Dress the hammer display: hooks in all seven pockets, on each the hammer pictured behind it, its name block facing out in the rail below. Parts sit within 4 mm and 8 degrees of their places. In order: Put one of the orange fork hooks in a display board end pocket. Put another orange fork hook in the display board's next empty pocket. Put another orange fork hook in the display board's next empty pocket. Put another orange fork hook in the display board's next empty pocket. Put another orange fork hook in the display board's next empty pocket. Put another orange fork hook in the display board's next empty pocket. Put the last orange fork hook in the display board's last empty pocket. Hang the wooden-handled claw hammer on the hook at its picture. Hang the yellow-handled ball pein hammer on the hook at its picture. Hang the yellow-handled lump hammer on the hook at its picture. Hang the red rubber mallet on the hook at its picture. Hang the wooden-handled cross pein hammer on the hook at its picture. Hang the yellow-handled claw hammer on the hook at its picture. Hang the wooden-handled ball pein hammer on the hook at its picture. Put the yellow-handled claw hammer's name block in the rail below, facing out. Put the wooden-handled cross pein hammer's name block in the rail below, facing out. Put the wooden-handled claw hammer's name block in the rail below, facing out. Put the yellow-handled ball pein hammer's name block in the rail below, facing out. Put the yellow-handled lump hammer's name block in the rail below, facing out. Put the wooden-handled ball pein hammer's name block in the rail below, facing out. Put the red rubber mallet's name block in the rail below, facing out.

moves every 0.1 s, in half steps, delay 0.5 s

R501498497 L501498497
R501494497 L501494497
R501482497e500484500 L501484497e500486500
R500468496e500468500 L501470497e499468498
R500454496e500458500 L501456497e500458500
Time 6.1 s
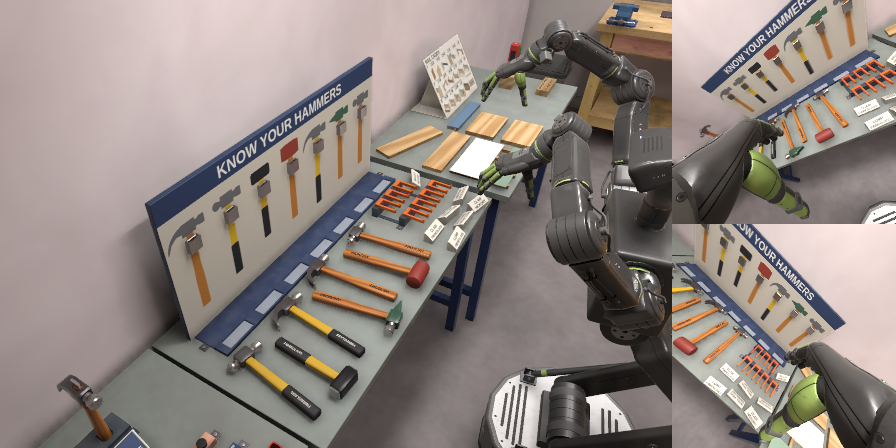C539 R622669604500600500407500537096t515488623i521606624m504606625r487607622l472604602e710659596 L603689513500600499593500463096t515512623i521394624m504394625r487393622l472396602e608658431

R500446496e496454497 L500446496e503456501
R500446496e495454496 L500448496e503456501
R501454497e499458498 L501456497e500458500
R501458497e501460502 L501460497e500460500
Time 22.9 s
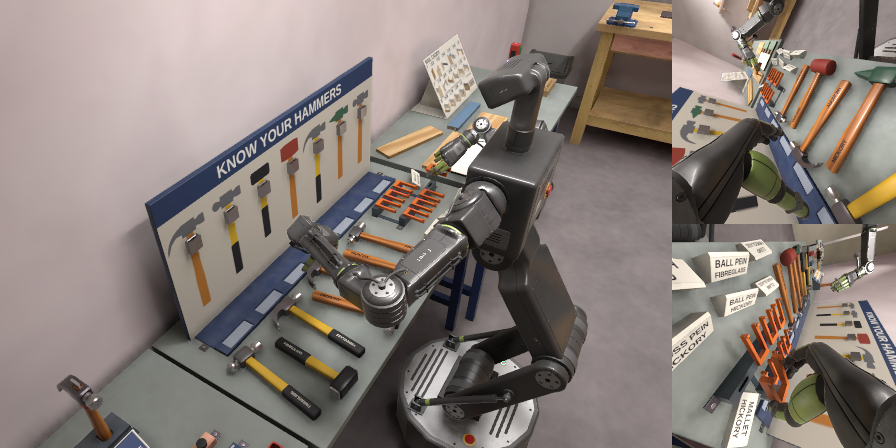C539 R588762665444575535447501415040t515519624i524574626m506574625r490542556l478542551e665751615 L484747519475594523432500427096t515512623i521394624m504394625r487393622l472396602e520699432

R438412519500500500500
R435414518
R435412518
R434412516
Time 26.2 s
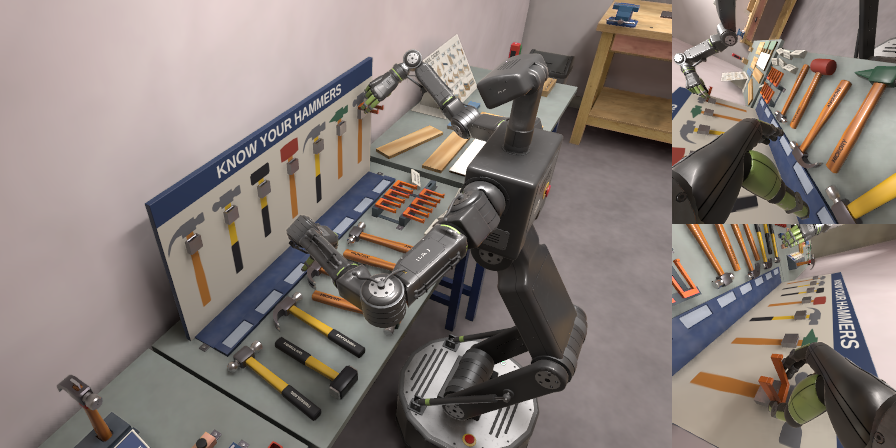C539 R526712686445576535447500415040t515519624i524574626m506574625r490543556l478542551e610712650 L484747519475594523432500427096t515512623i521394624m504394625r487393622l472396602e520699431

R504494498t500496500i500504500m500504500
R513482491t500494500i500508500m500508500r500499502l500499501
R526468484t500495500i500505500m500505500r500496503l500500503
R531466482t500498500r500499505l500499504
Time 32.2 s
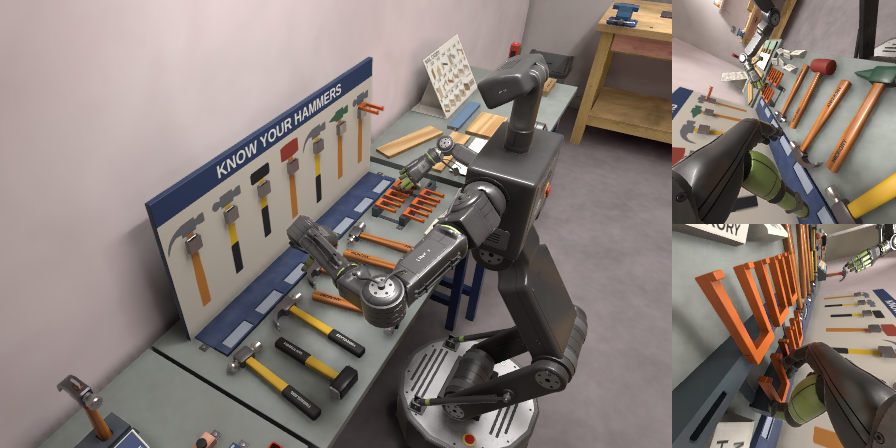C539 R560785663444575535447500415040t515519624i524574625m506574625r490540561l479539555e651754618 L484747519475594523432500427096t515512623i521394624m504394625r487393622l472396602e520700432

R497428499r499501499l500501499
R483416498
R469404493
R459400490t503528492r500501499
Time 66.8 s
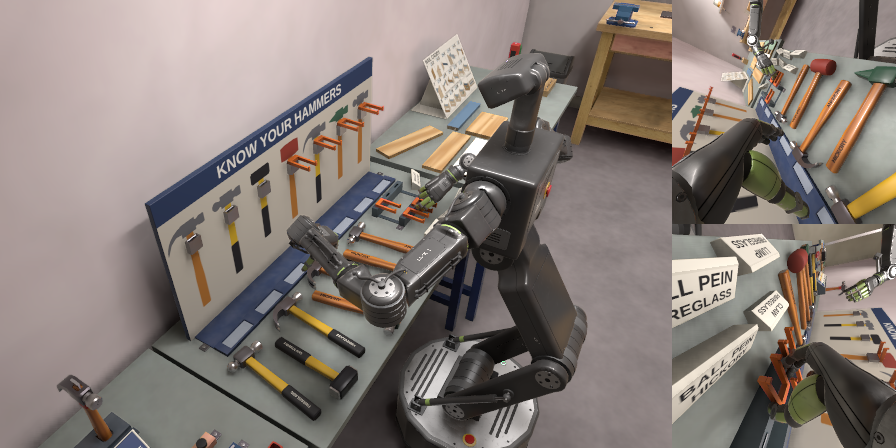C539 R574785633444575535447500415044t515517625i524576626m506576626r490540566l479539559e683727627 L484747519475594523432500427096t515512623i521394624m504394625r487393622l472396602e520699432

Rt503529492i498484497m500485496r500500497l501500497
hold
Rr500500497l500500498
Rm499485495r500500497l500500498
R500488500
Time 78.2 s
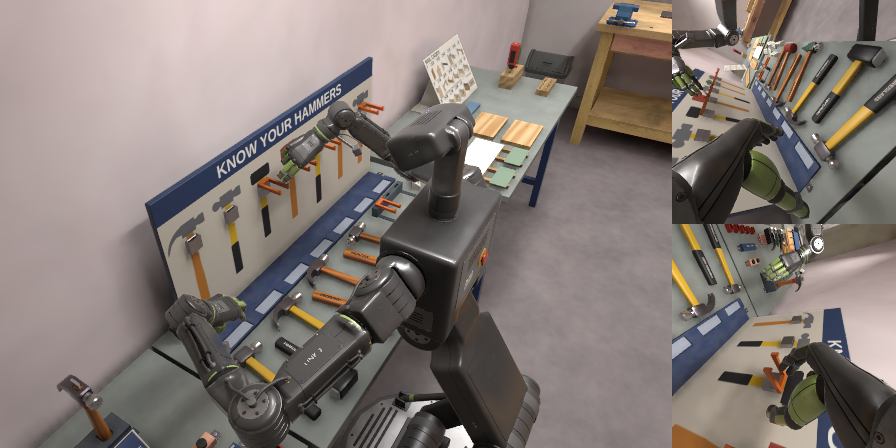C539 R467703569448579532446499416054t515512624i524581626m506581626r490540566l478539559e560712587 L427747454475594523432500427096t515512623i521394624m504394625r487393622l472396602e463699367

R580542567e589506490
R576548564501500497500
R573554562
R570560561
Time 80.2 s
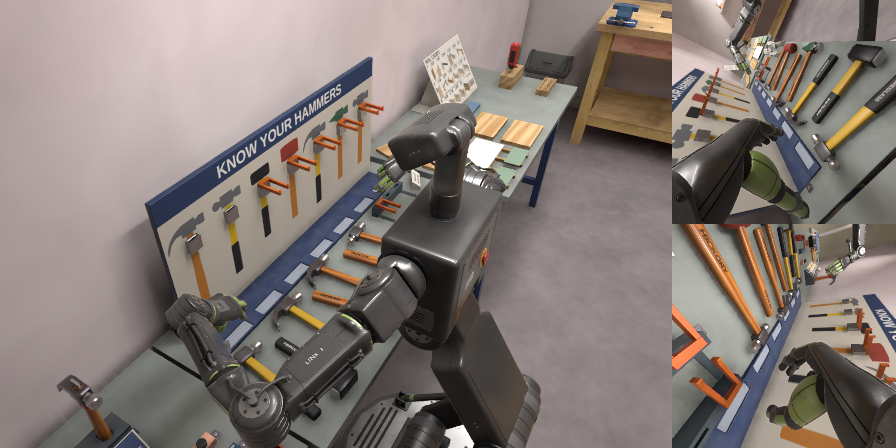C539 R539766631445576535446499416054t515512624i524581626m506581626r490540566l478539559e610731572 L427747454475594523432500427096t515512623i521394624m504394625r487393622l472396602e463699367

hold
hold
hold
hold
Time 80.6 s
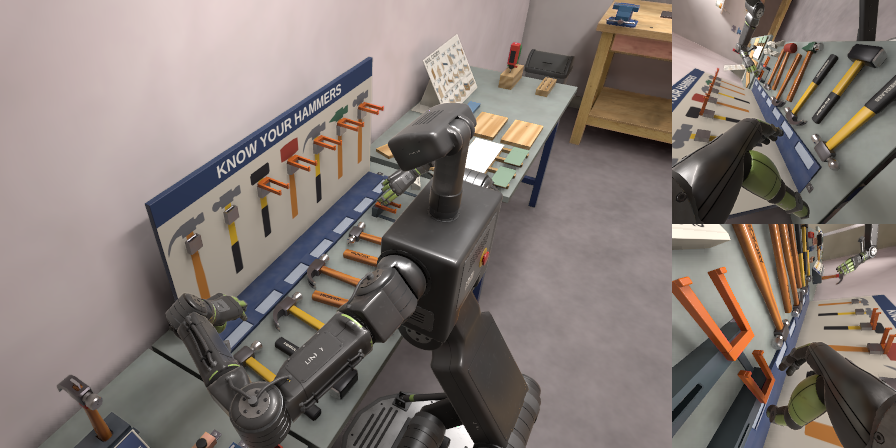C539 R540779634444575536446500416054t515512624i524581626m506581626r490540566l478539559e607734571 L427747454475594523432500427096t515512623i521394624m504394625r487393622l472396602e463699367

R499496498
hold
R499496498
hold
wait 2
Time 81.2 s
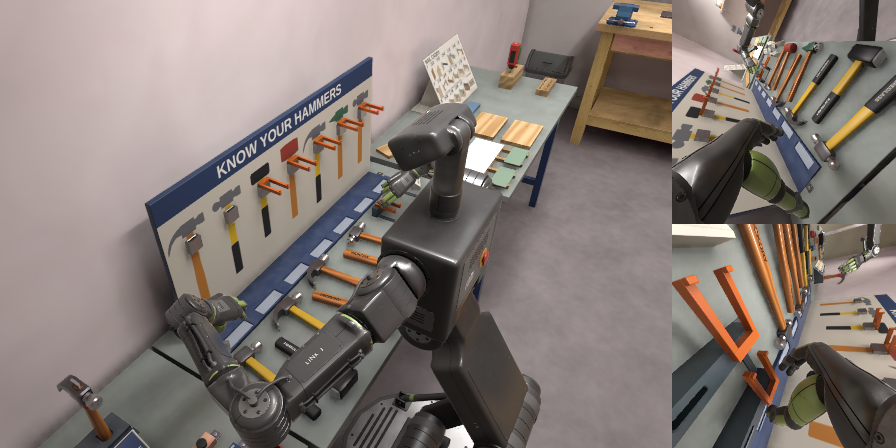C539 R540779634444575536446500416054t515512624i524581626m506581626r490540566l478539559e607734571 L427747454475594523432500427096t515512623i521394624m504394625r487393622l472396602e463699367

R503510496
R506522495500498500500
R506526495
R503522496500498500500
R501514497
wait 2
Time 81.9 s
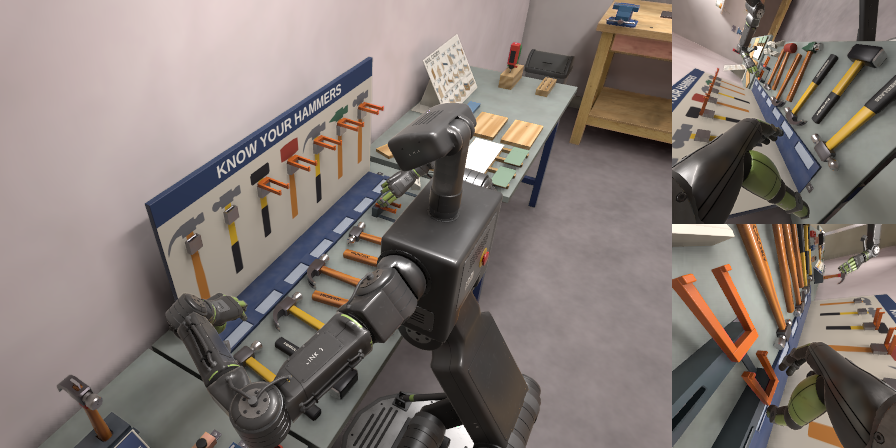C539 R540781633444575536446500416054t515512624i524581626m506581626r490540566l478539559e606735571 L427747454475594523432500427096t515512623i521394624m504394625r487393622l472396602e463699367

hold
Rt500505500i500495500m500495500
hold
Rt500505500i500495500m500494500
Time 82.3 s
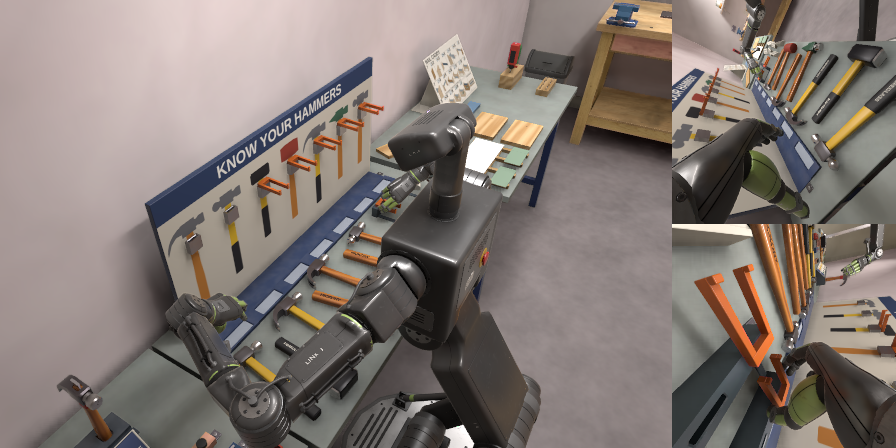C539 R541785633444575535447500415054t515512624i524581626m506581626r490540566l478539559e605736571 L427747454475594523432500427096t515512623i521394624m504394625r487393622l472396602e463699367

Rt500504500i500494500m500494500
Rt500499500i500494500m500499500
Rt500505499i500497499m500497499
Rt501517497i499493498m500493497r500500498l501500498
Rt502528493i499489497m500488496r500500497
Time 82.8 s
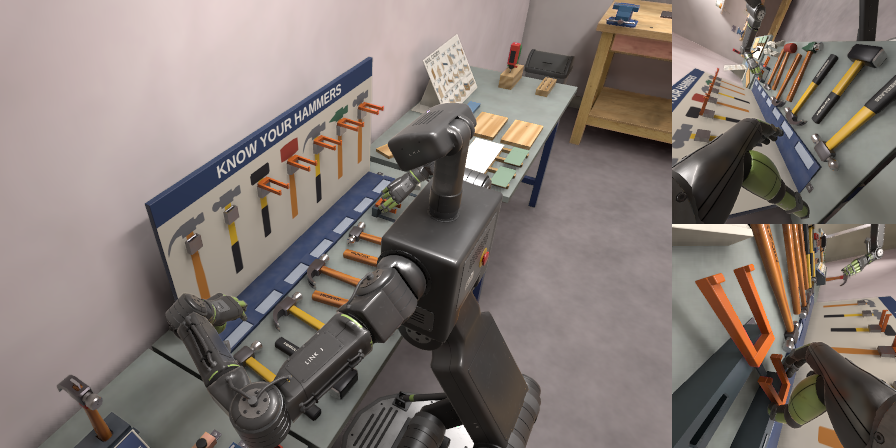C539 R541785633444575535447500415045t515516625i524576626m506576626r490540566l478539559e605736571 L427747454475594523432500427096t515512623i521394624m504394625r487393622l472396602e463699367

Rt503530493i499486497m500487496l501501497
Rt503530492i499485497m500486496r500500497
Rr500500497l500500498
Rr500500497l500500498
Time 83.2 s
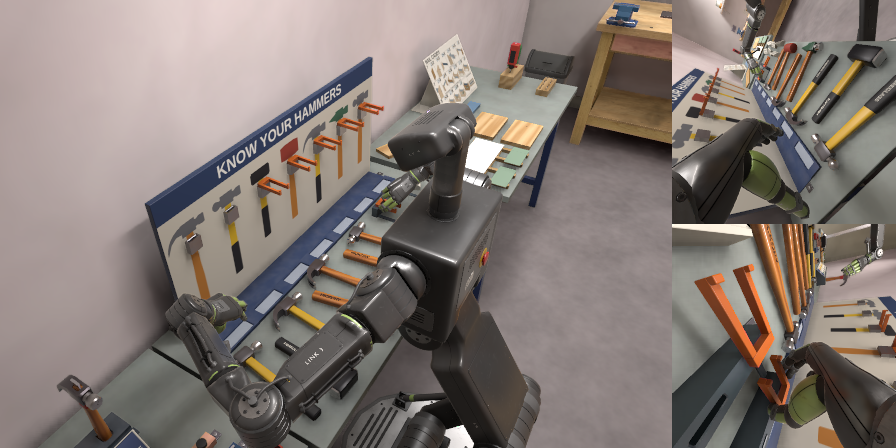C539 R541785633444575535447500415042t515517624i524574625m506574625r490540565l479539559e605736571 L427747454475594523432500427096t515512623i521394624m504394625r487393622l472396602e463699367

Rr500500497l500500498
R501486497
R501466497r500501497l500501498
R501446497
R499436494e525478505
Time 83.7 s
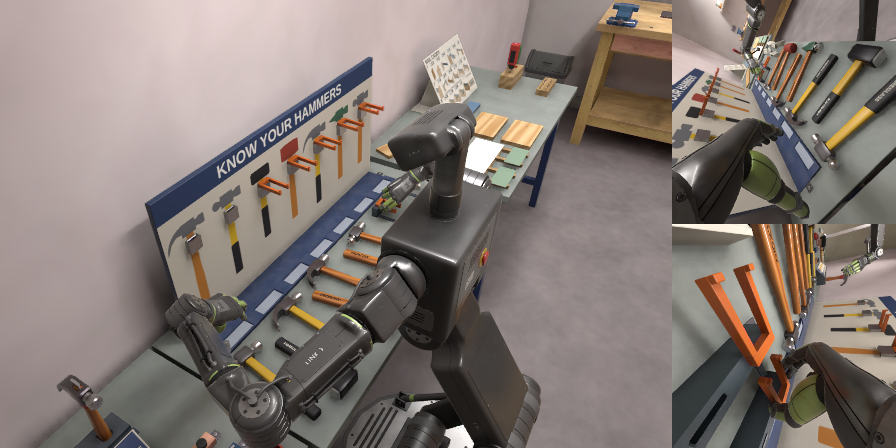C539 R541785633444575535447500415040t515518624i524574625m507574625r490540561l479540555e605736571 L427747454475594523432500427096t515512623i521394624m504394625r487393622l472396602e463699367

R486434478r499501499l500501498
R472436456499500498500
R458440436498500496500
R449444423r500501499
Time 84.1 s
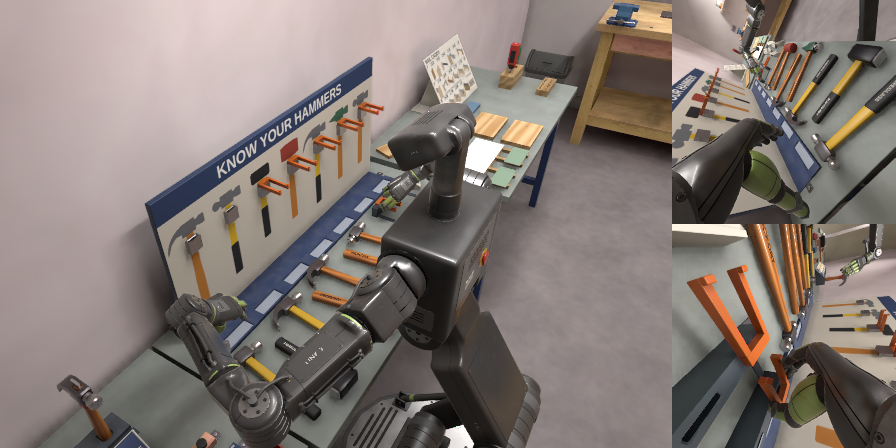C539 R541780633444575535447500415040t515519624i524574626m507574625r491541558l479540553e607734571 L427747454475594523432500427096t515512623i521394624m504394625r487393622l472396602e463699367

R444450419497500499500
R443452417497500499500
R442454419497500499500
R441454420497500499500
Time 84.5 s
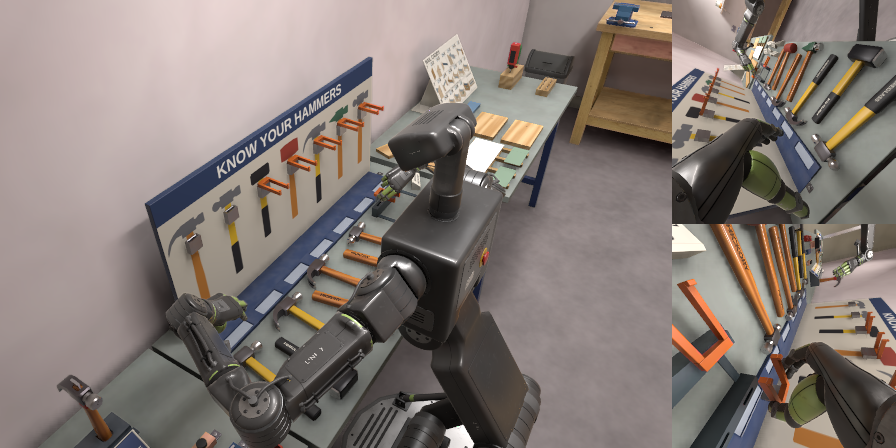C539 R537767626445576535447500415040t515519624i524574626m507574625r490542557l478542551e613732569 L427747454475594523432500427096t515512623i521394624m504394625r487393622l472396602e463699367

R440452419e490488516
R441454420
R439454421499500498500
R437454422
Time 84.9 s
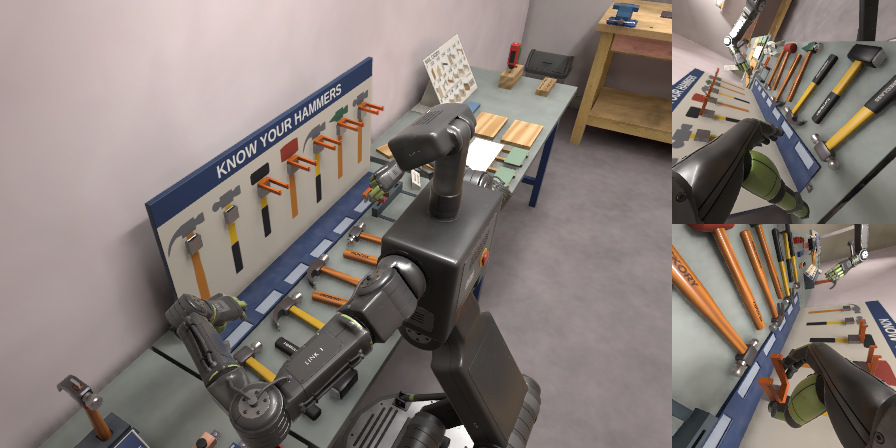C539 R524757609447577534447501415040t515519624i524574626m507574625r490542556l478542551e615732568 L427747454475594523432500427096t515512623i521394624m504394625r487393622l472396602e463699367

R437452422
R438452424498498501500
R436452425e417510523
R434452426e403516517
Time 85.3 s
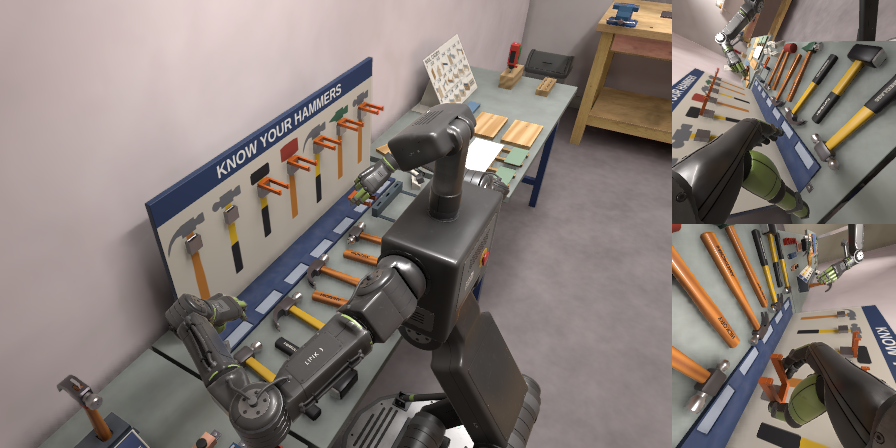C539 R511747592448578534447501416040t515519624i524574626m507574625r490542556l478542551e611730572 L427747454475594523432500427096t515512623i521394624m504394625r487393622l472396602e463699367

R435452428e393514511
R434450429
R434450429t504529492r500501500
R434450433
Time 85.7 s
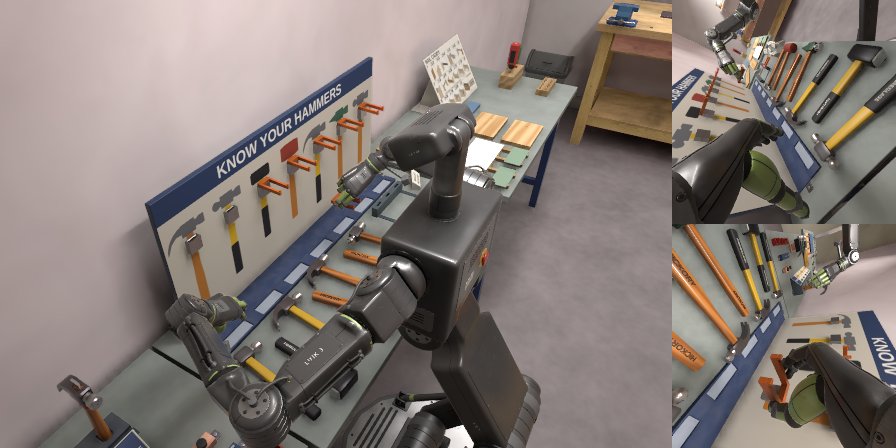C539 R497738575449579533447501415040t515519624i524574626m507574625r490542556l478542551e597729579 L427747454475594523432500427096t515512623i521394624m504394625r487393622l472396602e463699367

R432448434
R432448434501500502500
R431448437
R430448439
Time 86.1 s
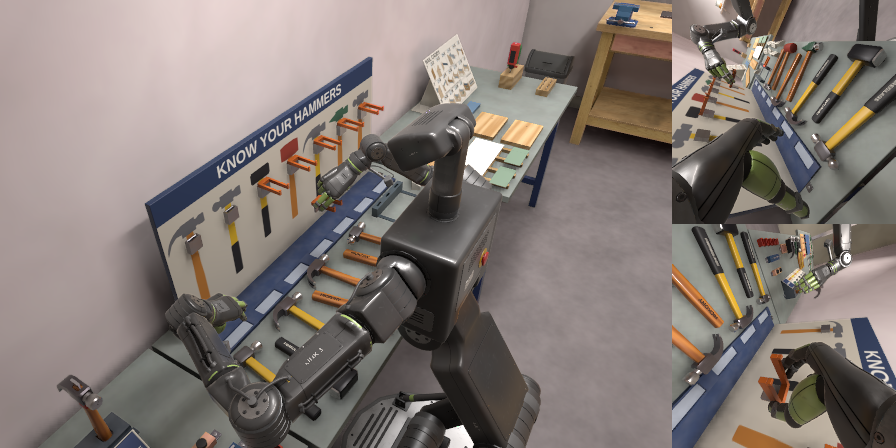C539 R482728559449579533447501415040t515519624i524574626m507574625r490542556l478542551e573731580 L427747454475594523432500427096t515512623i521394624m504394625r487393622l472396602e463699367

R427446441500500504500
R427448446e410464457
R424448449502500504500
R420450454502500504500
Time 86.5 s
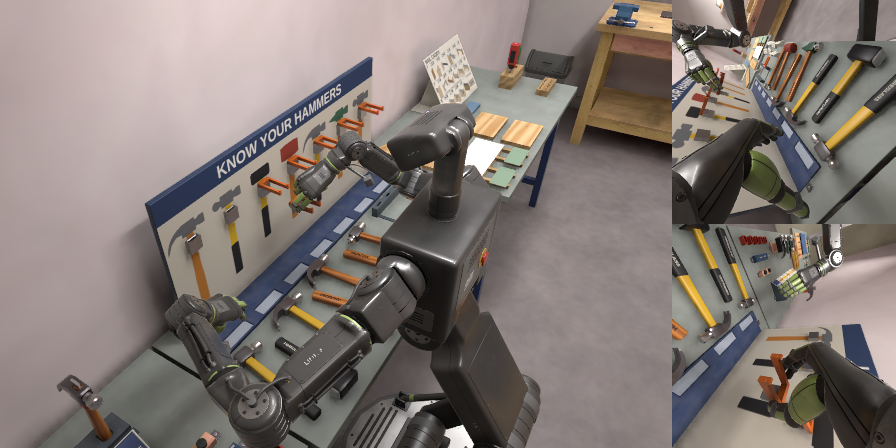C539 R467717545449579534446502416040t516519624i524574626m507574625r490543556l478542551e548725577 L427747454475594523432500427096t515512623i521394624m504394625r487393622l472396602e463699367

R422460471e449442475
R427476493500498504500e468452485
R440492515e480474488
R456504523e488490490
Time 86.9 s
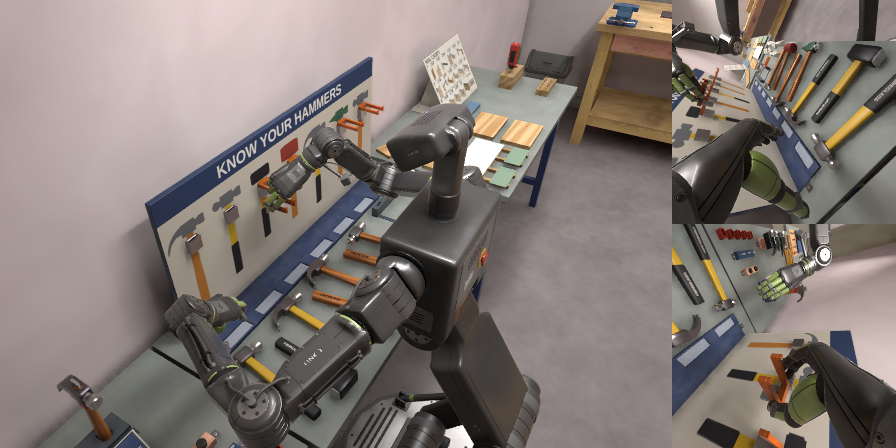C539 R450706532448578534446501416040t516519624i524574626m507574625r490543556l478542551e528716568 L427747454475594523432500427096t515512623i521394624m504394625r487393622l472396602e463699367

R473506521501500502500
hold
R502498504
hold
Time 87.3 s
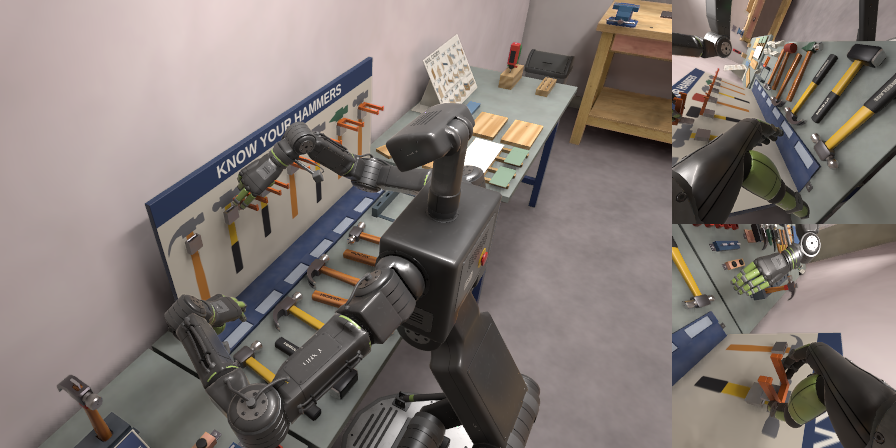C539 R433699527447577535447501416040t516519624i524574626m507574625r490543556l478542551e519706563 L427748454475594523432500427096t515512623i521394624m504394625r487393622l472396602e463699367

hold
hold
Rt501529492
R505498502
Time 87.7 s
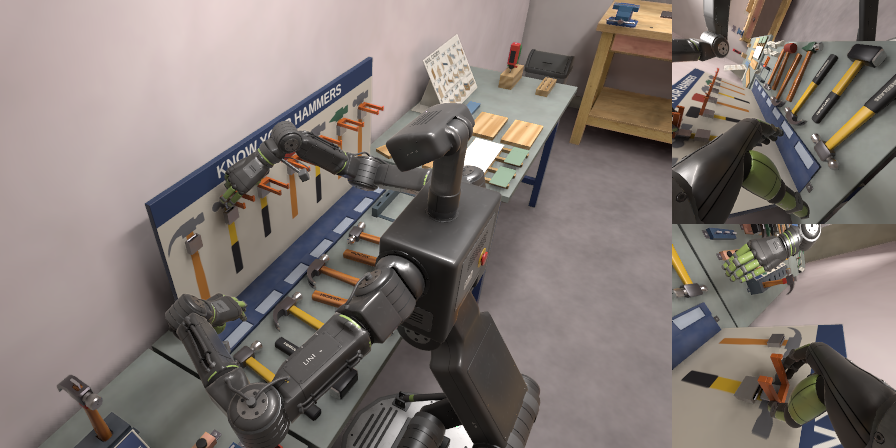C539 R427700530446577535447501415040t516519624i524574626m507574625r490543556l478542551e518706562 L427747454475594523432500427096t515512623i521394624m504394625r487393622l472396602e463699367

hold
hold
hold
R502508504
R502520504499498503500
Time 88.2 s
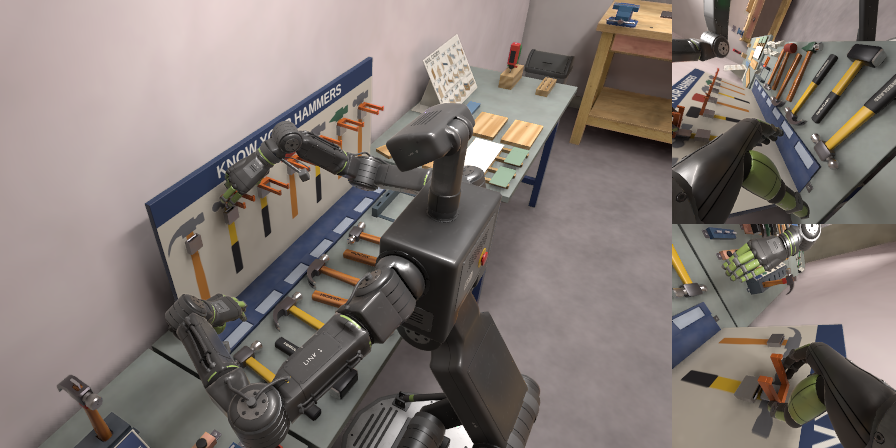C539 R427700531446577535447501415040t516519624i524574626m507574625r490543556l478542551e518706562 L427747454475594523432500427096t515512623i521394624m504394625r487393622l472396602e463699367

R502526504
R504524503
R504524500
R503526501
